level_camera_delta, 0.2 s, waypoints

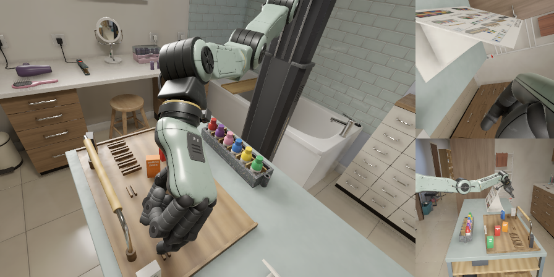R -41 310 166, -47 81 -35, 61 0 -79, 18, tips 20 30 149, 20 83 150, 8 52 89, -14 48 80. Base. Camera 527, 7 61 79, 99 -12 0

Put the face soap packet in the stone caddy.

R500522501500500500501t500500500i500499500m500500501r500500500 B500500500
